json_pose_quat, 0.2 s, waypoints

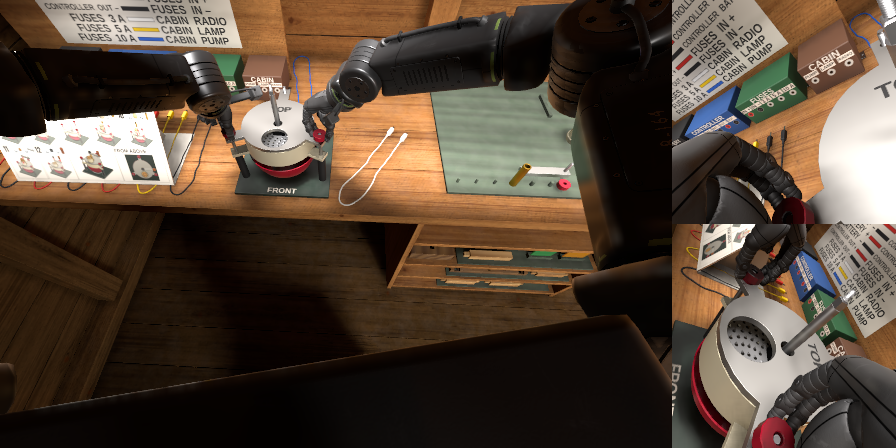R 612 -48 985, -1 -1 -100, 75 66 -1, 22, tips 11 21 104, 21 56 106, 5 56 105, -8 33 54, -18 33 49. L 653 152 986, -1 1 -100, -95 -31 0, 26, tips 13 -17 104, 20 -54 106, 6 -57 106, -9 -34 56, -18 -33 50. Base. Camera 121 -10 1444, 49 -7 -87, -15 -99 0
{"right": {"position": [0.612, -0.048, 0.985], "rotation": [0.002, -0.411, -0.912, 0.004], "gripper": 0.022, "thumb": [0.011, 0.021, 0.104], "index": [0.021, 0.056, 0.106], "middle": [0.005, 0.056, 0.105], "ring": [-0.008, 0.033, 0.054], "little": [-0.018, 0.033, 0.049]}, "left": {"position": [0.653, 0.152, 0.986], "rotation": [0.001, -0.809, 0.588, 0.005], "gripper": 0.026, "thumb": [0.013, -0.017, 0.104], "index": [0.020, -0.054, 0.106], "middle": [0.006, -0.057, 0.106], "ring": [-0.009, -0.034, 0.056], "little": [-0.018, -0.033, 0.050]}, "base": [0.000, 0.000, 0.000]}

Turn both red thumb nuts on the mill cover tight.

{"right": {"position": [0.612, -0.048, 0.986], "rotation": [0.003, -0.586, -0.810, -0.001], "gripper": 0.006, "thumb": [0.015, 0.038, 0.100], "index": [0.019, 0.048, 0.103], "middle": [0.005, 0.050, 0.102], "ring": [-0.008, 0.033, 0.053], "little": [-0.017, 0.033, 0.047]}, "left": {"position": [0.652, 0.151, 0.986], "rotation": [0.000, -0.610, 0.793, 0.004], "gripper": 0.008, "thumb": [0.013, -0.031, 0.101], "index": [0.019, -0.049, 0.104], "middle": [0.005, -0.050, 0.103], "ring": [-0.009, -0.034, 0.054], "little": [-0.017, -0.033, 0.048]}}
